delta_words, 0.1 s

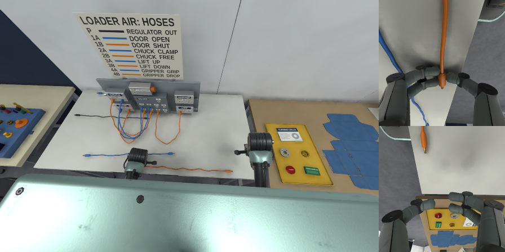R 320 661 187, 26 96 1, -3 0 100, 22, tips 0 -20 130, 12 19 131, -12 19 131. L -287 785 170, -25 97 1, -4 0 -100, 10, tips 0 15 130, 12 -11 130, -12 -12 131. Base. Camera 787, 0 86 50, 100 0 0

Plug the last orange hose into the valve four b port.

R right 0 tipaway 0 open 1t500500501i500501500m500500500 L down 2 near 2 tipaway 0 open 1t500502499i500503501m500499499 B500500500
